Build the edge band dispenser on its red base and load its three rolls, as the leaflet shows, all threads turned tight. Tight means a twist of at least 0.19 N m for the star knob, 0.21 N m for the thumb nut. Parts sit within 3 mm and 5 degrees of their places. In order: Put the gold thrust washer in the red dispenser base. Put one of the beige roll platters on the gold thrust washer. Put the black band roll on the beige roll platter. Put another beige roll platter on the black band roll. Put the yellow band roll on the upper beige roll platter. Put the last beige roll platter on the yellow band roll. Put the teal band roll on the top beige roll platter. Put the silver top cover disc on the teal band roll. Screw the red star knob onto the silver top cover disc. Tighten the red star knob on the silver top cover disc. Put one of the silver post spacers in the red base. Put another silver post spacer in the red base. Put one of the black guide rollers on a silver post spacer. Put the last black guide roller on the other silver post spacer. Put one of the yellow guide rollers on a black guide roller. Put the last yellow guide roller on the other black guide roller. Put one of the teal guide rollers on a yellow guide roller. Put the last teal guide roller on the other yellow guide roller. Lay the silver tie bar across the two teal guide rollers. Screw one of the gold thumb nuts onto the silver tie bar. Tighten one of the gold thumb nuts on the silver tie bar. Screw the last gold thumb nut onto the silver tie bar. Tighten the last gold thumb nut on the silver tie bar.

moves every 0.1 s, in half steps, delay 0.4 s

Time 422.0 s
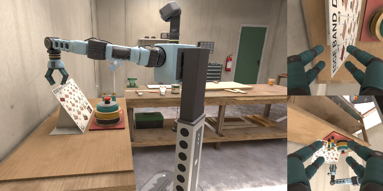C515 R530540650454574451573500431046t519469631i519531631m481530631r481469631e620507637 L373550499501600500599499513042t519529631i519471631m481471631r481528631e442503467

hold
hold
L504498500
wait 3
L502500500t500497500i500505500m500505500r500496500
Lt500484496i500523494m500523494r500477494
Lt500496499i500506499m500506499r500494499
Lt500483495i500525491m500524491r500475491
L502512498t500506502i500491503m500491503r500510503
L502534498r500511503
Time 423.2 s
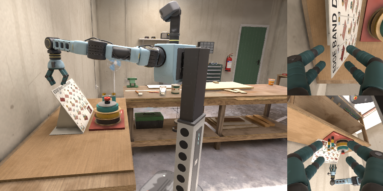C515 R530540650454574451573500431046t519469631i519531631m481530631r481469631e620507637 L373550500500600500599500513031t519524630i519477630m481478630r481522630e442503467

L502550498t500510503
L502552498
L504538498
L504520500
Lm500499500
